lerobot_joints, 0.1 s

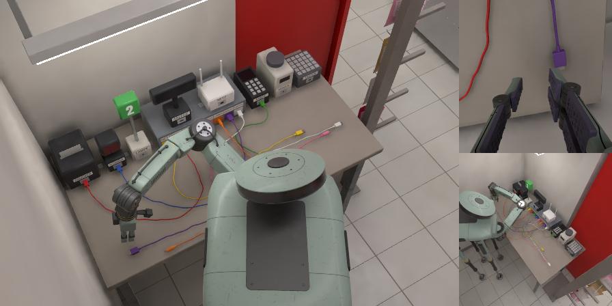R joints -41 108 -76 105 104 -91 44, 163 499 83, -4 17 -98, -97 -25 0, 35. Torso joints 572. Base. Camera -577 99 1771, 54 2 -84, 3 -100 -1
{"j1.pos": -40.8, "j2.pos": 108.3, "j3.pos": -76.2, "j4.pos": 104.7, "j5.pos": 104.1, "j6.pos": -90.9, "j7.pos": 44.1, "grip.pos": 29, "t1.pos": 572.2, "forward.pos": 0.0, "left.pos": 0.0, "turn_left.pos": 0.0}

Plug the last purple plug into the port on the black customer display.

{"j1.pos": -40.7, "j2.pos": 106.6, "j3.pos": -75.2, "j4.pos": 108.8, "j5.pos": 103.7, "j6.pos": -89.9, "j7.pos": 40.4, "grip.pos": 29, "t1.pos": 572.3, "forward.pos": 0.1, "left.pos": 0.1, "turn_left.pos": 0.0}
